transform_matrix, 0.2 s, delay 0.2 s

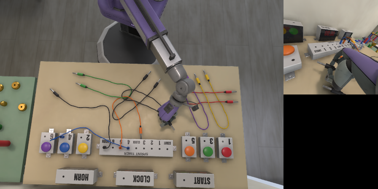R 568 470 51, 23 24 -94, 84 -54 7, 0, tips 18 36 105, 20 58 104, 7 32 70, -8 28 65, -17 31 56. Base. Camera 718 388 1120, -21 -9 -97, -38 92 0
matrix: 0.492 0.839 0.231 0.568 0.808 -0.539 0.237 0.470 0.323 0.070 -0.944 0.051; gripper: 0.000; thumb: 0.018 0.036 0.105; index: 0.020 0.058 0.104; middle: 0.007 0.032 0.070; ring: -0.008 0.028 0.065; little: -0.017 0.031 0.056
base: 0.000 0.000 0.000

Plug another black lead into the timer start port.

matrix: 0.315 0.927 0.206 0.510 0.949 -0.306 -0.072 0.551 -0.003 0.218 -0.976 0.092; gripper: 0.001; thumb: 0.021 0.056 0.089; index: 0.023 0.040 0.091; middle: 0.007 0.032 0.071; ring: -0.008 0.029 0.063; little: -0.017 0.031 0.057
